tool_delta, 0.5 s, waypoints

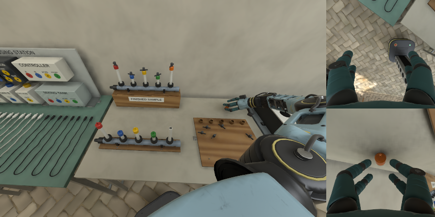R 452 548 544, -44 71 55, -78 0 -63, 37, tips 19 -27 131, 19 27 131, -19 27 131, -19 -26 131. L -463 321 -23, 0 100 0, 87 0 49, 112, tips 19 66 131, 19 -66 131, -19 -66 131, -19 66 131. Base. Head -29 47. Camera 1389, 0 73 68, 100 0 0

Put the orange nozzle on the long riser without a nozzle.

R504500513500500500501t500501500i500500500m500500500r500500500 L500500500 B500500500 E500500
